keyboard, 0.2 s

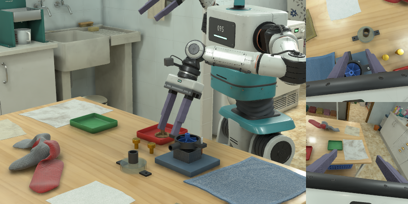R -18 274 2243, -75 54 -38, -50 -10 86, 128. L 45 541 1507, -35 90 -27, -60 0 80, 56. Base. Camera 668, 0 29 96, 100 1 0

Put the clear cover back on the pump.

L> a45 f13 s9 z3
